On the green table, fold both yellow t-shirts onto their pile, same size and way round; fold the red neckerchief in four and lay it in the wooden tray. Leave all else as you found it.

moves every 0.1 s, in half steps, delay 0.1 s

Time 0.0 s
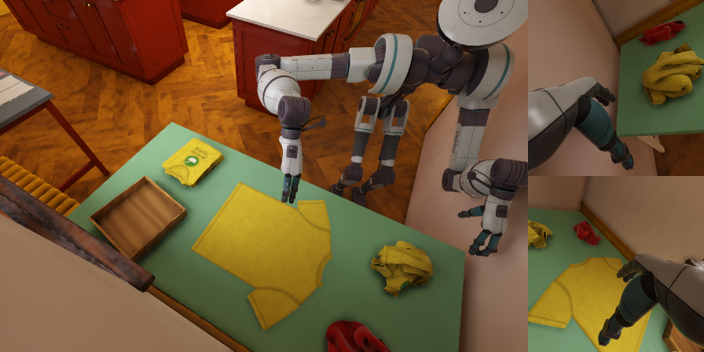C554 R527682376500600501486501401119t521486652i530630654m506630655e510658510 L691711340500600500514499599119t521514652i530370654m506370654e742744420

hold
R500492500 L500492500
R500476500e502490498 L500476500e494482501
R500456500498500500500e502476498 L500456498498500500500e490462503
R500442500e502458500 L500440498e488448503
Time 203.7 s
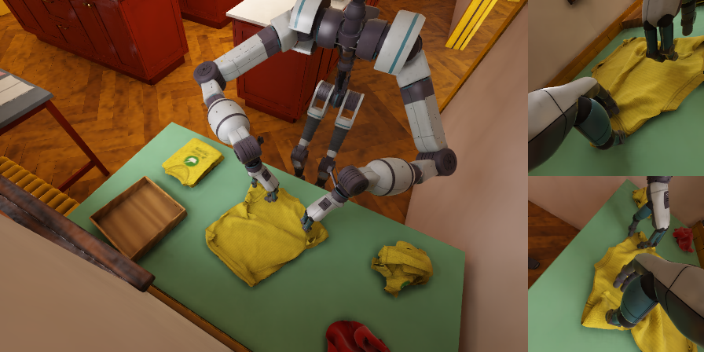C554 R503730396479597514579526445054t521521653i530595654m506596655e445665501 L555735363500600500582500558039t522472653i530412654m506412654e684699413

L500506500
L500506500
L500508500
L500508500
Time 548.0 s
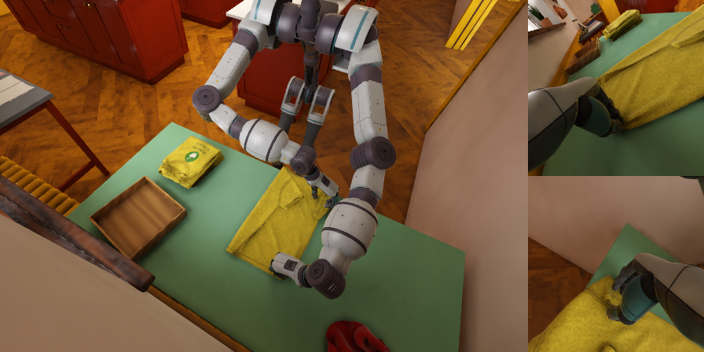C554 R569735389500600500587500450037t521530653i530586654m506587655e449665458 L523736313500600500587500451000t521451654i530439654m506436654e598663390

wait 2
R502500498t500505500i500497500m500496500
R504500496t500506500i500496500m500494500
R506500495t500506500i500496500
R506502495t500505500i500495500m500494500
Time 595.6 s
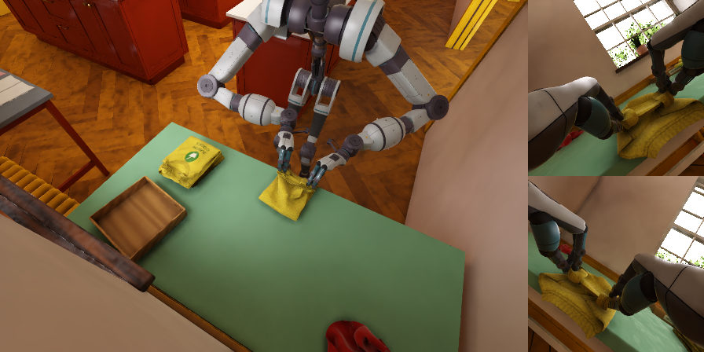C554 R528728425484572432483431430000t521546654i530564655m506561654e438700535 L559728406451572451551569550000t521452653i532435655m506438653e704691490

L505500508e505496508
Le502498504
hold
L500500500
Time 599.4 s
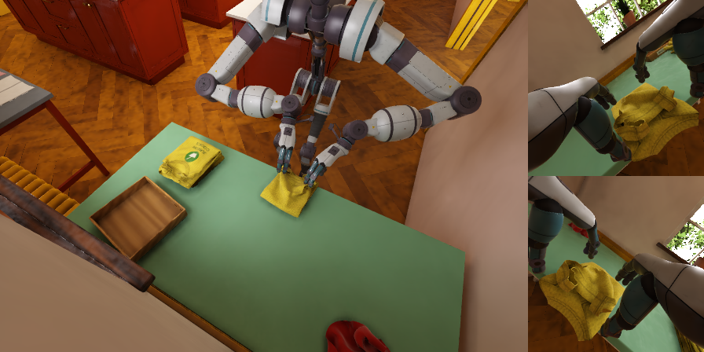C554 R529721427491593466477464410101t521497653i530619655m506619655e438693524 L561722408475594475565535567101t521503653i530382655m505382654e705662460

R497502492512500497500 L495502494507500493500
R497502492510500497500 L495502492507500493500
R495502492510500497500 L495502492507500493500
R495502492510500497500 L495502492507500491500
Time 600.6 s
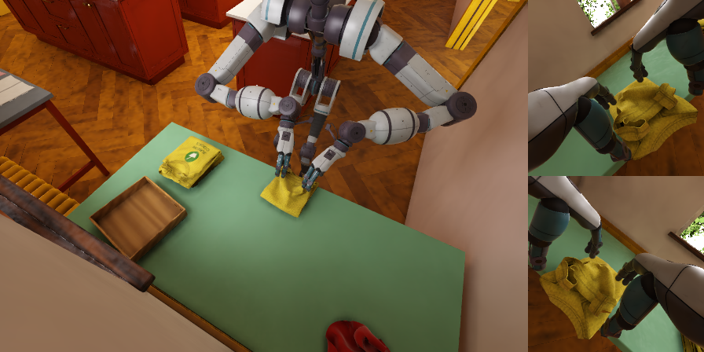C554 R528722425494598479475479405101t521497653i530619655m506619655e439691521 L560723406485598485568521570101t521503653i530381655m505382654e700665455

R500508502502500500500e498496498 L500506502
R503514506 L502510504
R505516510504500500500 L505512508502500498500
R507520513504500498500 L507516509
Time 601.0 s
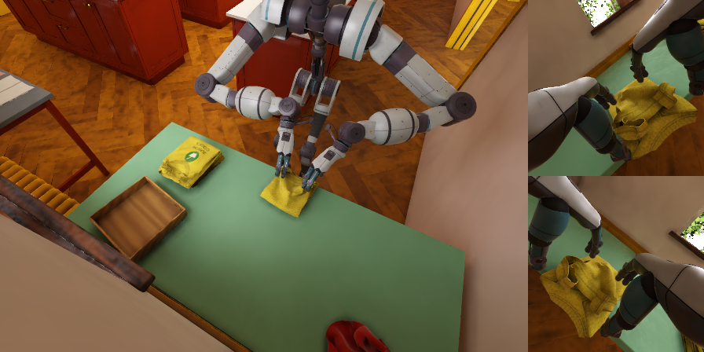C554 R528724426494598480475479405101t521497653i530619655m506619655e439692521 L560724407485598485568521570101t521503653i530381655m505382654e700665455

R507516515504500498500 L507514511502500498500
R507516515 L509514513502500498500
R507512515502500500500 L509510513502500498500
R510510517502500500500 L509508515502500498500
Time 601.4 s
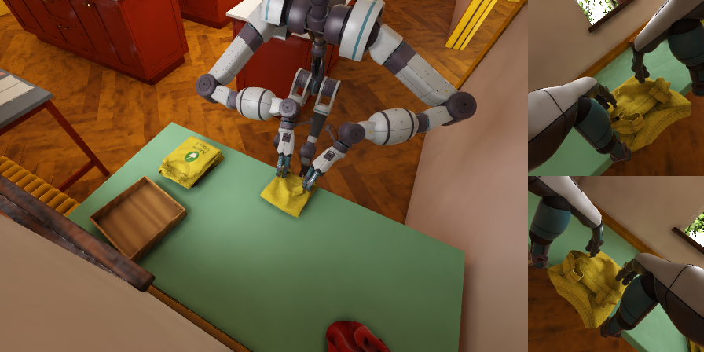C554 R530727429496598482475482405101t521497653i530619655m506619655e439694523 L562727409487598487569519570101t521503653i530381655m505382654e701664456

R512508519 L510508519
R512506521e502504502 L512506521
R512506521e502502502 L512506521
R510504521 L512504521
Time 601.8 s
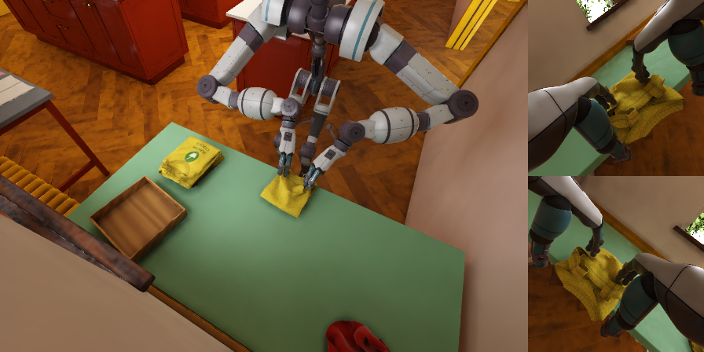C554 R532729433496598483475482405101t521497653i530619655m506619655e440695524 L564728413488598487569518570101t521503653i530381655m505382654e703662457

R512506521498500500500 L510506523
R512504521 L512504521498500502500
R512504521 L512504521
R512504521498500502500 L514504521498500502500
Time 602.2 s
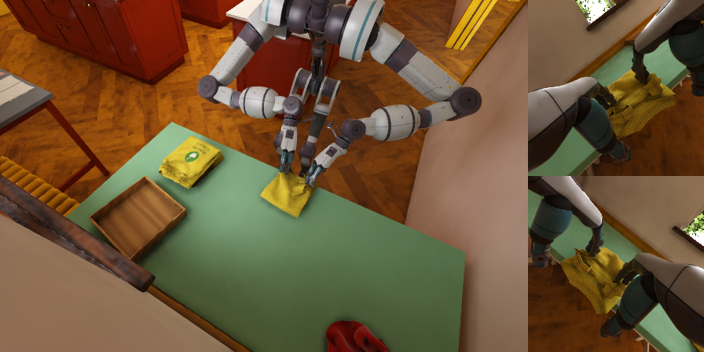C554 R534730437496598482475481405101t521497653i530619655m506619655e441697525 L566729417487598486569519570101t521503653i530381655m505382654e705660459

R512504521 L512502521498502502500e512476505
R512502519498500500500 L510500519e510476503
R509500515498500500500 L507500515498500500500e508484501
R505500510 L505502510
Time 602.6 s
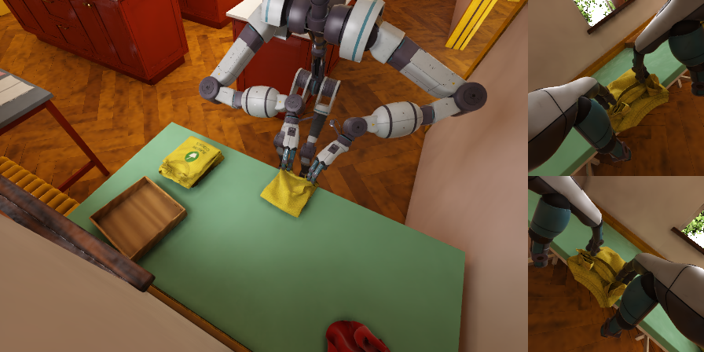C554 R536730441495598480475480405101t521497653i530619655m506619655e442699526 L568729421485598485569521569101t521503653i530381655m505382654e707656460

hold
hold
R500500500
hold
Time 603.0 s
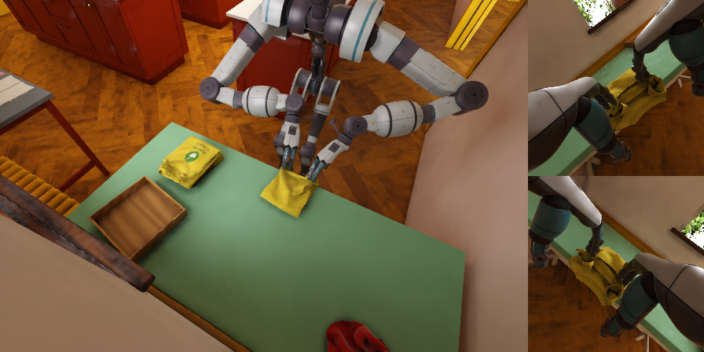C554 R537730442495598480475479405101t521497653i530619655m506619655e442699526 L569730422486598485569521570101t521503653i530381655m505382654e708655460

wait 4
R502502504498500500500 L503502506498500502500
R505504510496500500500e500502504 L507504509498500504500
R510508517492500503500e501506508 L511508515497500506500
R512512521490500503500e503510512 L512510519495500507500
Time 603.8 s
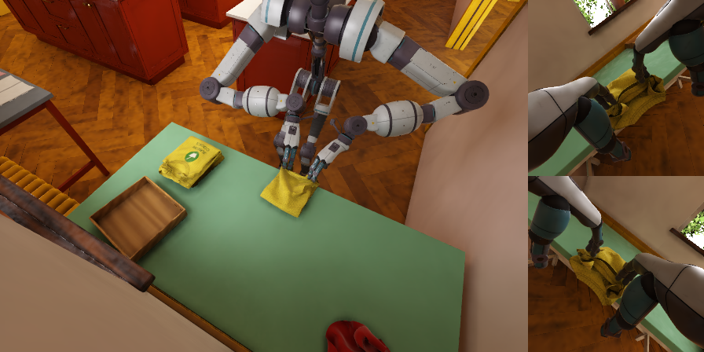C554 R537731443495597478475478406101t521497653i530619655m506619655e442700527 L570730423484597484568523570101t521503653i530381655m505382654e709653461

R512516523488500503500 L512514523493500509500
R512516521488500503500 L512514521491500509500
R512514519486500503500 L512516519489500509500
R512516519488500503500 L512516519491500509500
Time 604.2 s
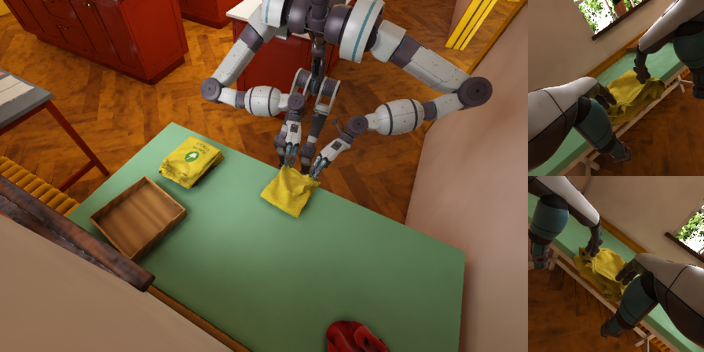C554 R540733447492595470476470408101t521497653i530619655m506619655e443703531 L572732427478595478567530568101t521503653i530381655m505382654e711652465

R510514517490500503500 L510514517493500509500
R507510511492500503500 L507510511495502507500
R503506506 L503508506
R500504502498500500500 L500504502498500500500
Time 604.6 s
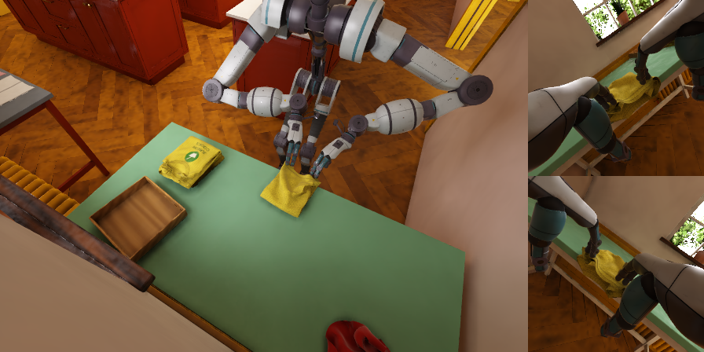C554 R541735449491593464477463410101t521497653i530619655m506619655e444705533 L573735430473593474565537566101t521503653i530381655m505382654e713651467

hold
hold
hold
L497498494495500507500t500497500i500504500m501504500
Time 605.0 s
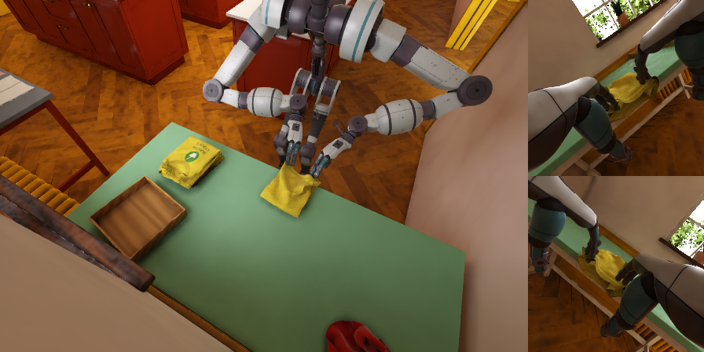C554 R541736449491593464477463410101t521497653i530619655m506619655e444705534 L573735430473593473565538566101t521503653i530381655m505382654e713652467

L493496491487500513500t500494500i500507500m501508500
L491498489481500518500t500491500i500510500m500510500
L491496487481500518500t500490499i500511500m500511500
L493498487481500518500t500490499i500511500m500511500
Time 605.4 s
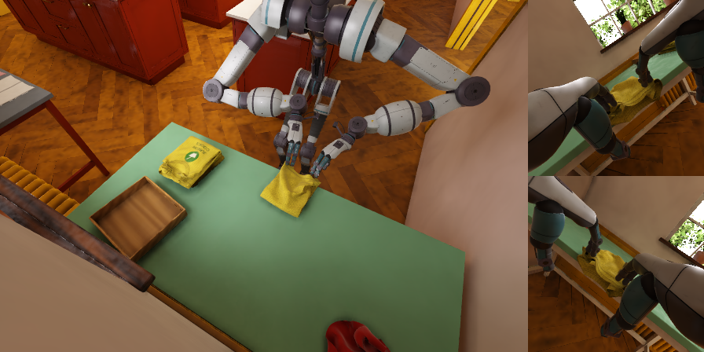C554 R541736449491593464477463410101t521497653i530619655m506619655e444705534 L572734428466587465561549562085t522496654i530390655m506390654e714657471

L493496487481500518500t500490500i500511500m500511500
L493498489482500520500t500490500i500505500m500505500
L493498487481500518500t500495500i500505500m500505500
L491500487485500515500t500497500i500504500
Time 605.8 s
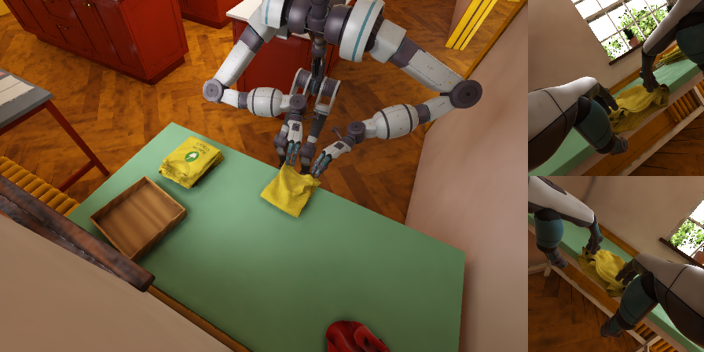C554 R541736449491593464477463410101t521497653i530619655m506619655e444705534 L570733425455577455554563555062t522483653i530401655m506401654e714665479

L489502485489500513500t500497500
L488502483489500511500t500496500
L488504483489500511500t499500500
L488504483489500511500t500499500i500501500e486542521
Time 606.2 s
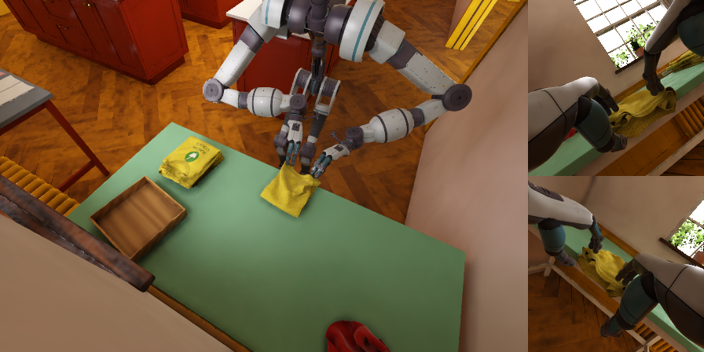C554 R541736449491593464477463410101t521497653i530619655m506619655e444705534 L567733421449569449549572549055t522480653i530405655m506404654e713674485

L486504483491498511500i500499500
L486504483493500507500i500499500
L487504485496500504500
L489502485
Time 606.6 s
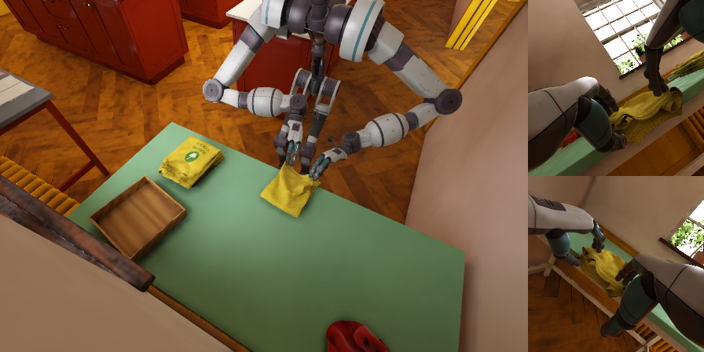C554 R541736450491593464477463410101t521497653i530619655m506619655e444705534 L565733418446563445544578545055t521480653i530404655m506404654e710681488

L489502487502500500500
L489502487502500498500
L489502489502500498500
L491500493502500498500
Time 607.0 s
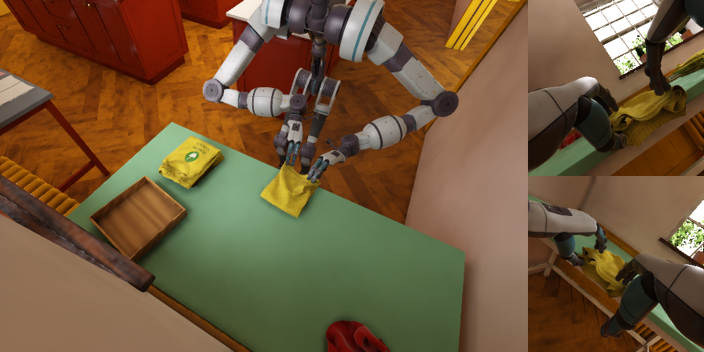C554 R541736449491593464477463410101t521497653i530619655m506619655e444705534 L562734415446564445544577545055t522480653i530404655m506404654e708684487

hold
hold
hold
hold
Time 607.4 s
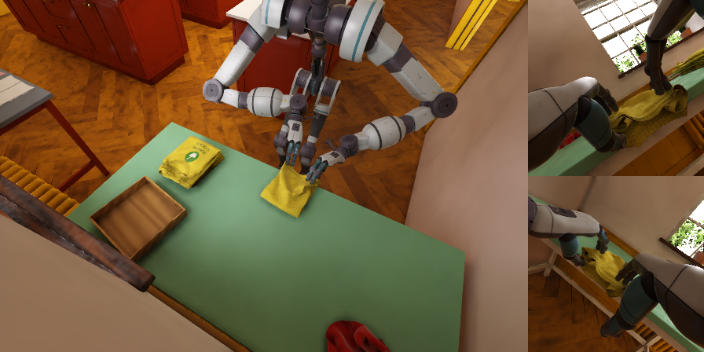C554 R541736450491593464477463410101t521497653i530619655m506619655e444705534 L562734415446564446545577546055t522480653i530404655m506404654e708684486

L500502500498500500500t500497500i500503500m500503500
L500502500498500502500t500496500i500505500m500504500
L500502500498500502500t500496500m500504500
L498502500498500502500t500496500i500505500m500504500
L498504500496500502500i500505500m500504500
